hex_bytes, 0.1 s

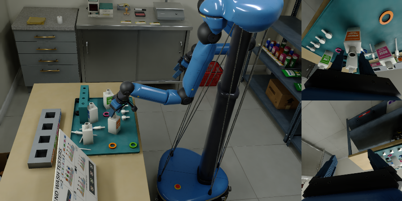R 239 994 1740, -52 85 7, -13 0 -99, 94. L -135 1015 1289, -32 91 26, -62 0 -78, 45. Base. Camera 1160, 4 58 81, 100 -7 0

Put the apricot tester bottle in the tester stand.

800800800800800800000810801834800800800859800800800
